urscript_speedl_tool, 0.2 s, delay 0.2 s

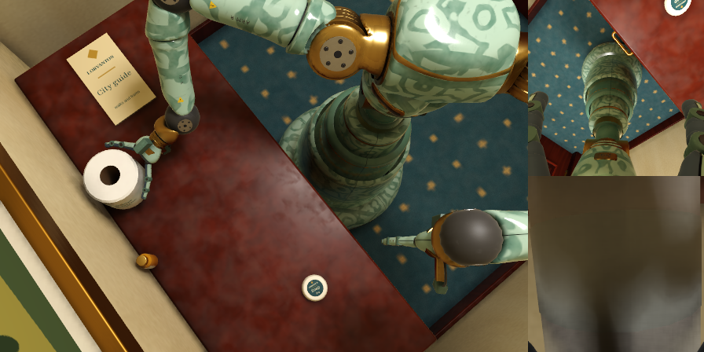R -275 890 193, -73 37 -57, 61 0 -79, 83, tips 0 -67 84, 0 65 86. L 245 691 38, 0 100 0, -99 0 12, 83, tips 0 50 96, 0 -49 97. Camera 957, 1 98 21, 100 -1 0

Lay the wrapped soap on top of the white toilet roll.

speedl(in_tool([0.001, -0.003, -0.092, 0.00, 0.00, 0.00]), a=5) # right
rq_move(0) # right
set_thumb([0.000, 0.000, 0.000]) # right
set_index([0.000, 0.000, 0.000]) # right
speedl(in_tool([0.000, 0.000, 0.000, 0.00, 0.00, 0.00]), a=5) # left
rq_move(0) # left
set_thumb([0.000, 0.000, 0.000]) # left
set_index([0.000, 0.000, 0.000]) # left
